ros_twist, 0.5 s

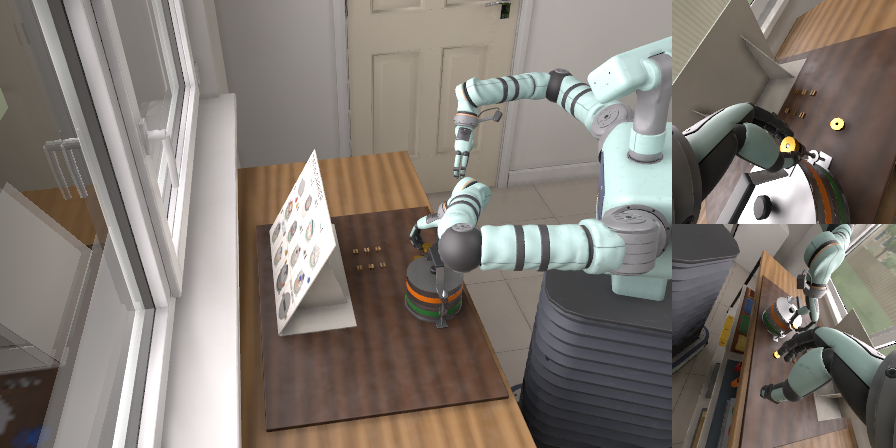R 429 -225 1015, 1 0 -100, 8 100 0, 48, tips 13 9 105, 20 69 106, 5 69 105. L 473 18 930, -1 0 -100, -100 0 1, 20, tips 13 -24 104, 20 -56 105, 5 -58 105. Base. Camera 280 1259 1954, 26 -75 -61, -95 -30 -4

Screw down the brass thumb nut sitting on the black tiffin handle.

right_twist: {linear: {x: 0.000, y: 0.001, z: 0.000}, angular: {x: 0.00, y: 0.00, z: 0.00}}
right_gripper: {position: 0.048}
right_thumb: {thumb_x: 0.000, thumb_y: 0.000, thumb_z: 0.000}
right_index: {index_x: 0.000, index_y: 0.000, index_z: 0.000}
right_middle: {middle_x: 0.000, middle_y: 0.000, middle_z: 0.000}
left_twist: {linear: {x: -0.002, y: 0.001, z: -0.002}, angular: {x: 0.00, y: 0.01, z: -1.96}}
left_gripper: {position: 0.003}
left_thumb: {thumb_x: -0.002, thumb_y: -0.002, thumb_z: 0.001}
left_index: {index_x: 0.000, index_y: 0.002, index_z: -0.001}
left_middle: {middle_x: 0.000, middle_y: 0.002, middle_z: -0.001}
cmd_vel: {linear: {x: 0.000, y: 0.000}, angular: {z: 0.000}}
